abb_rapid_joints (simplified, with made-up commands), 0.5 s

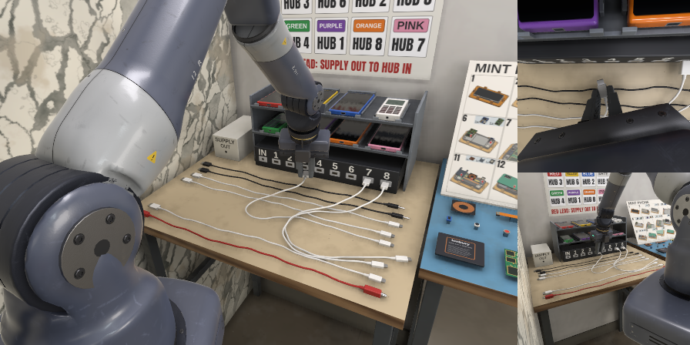R joints 26 57 77 11 30 -26, 586 -237 49, 30 -5 -95, -16 -99 0, 15. Torso joints 520. Base. Camera -161 -203 471, 87 10 -49, 7 -100 -7
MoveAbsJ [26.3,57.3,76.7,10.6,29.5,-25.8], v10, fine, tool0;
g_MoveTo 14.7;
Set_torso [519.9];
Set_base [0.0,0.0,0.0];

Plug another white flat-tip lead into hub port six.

MoveAbsJ [34.6,60.0,73.0,6.1,29.8,-15.1], v200, fine, tool0;
g_MoveTo 0.4;
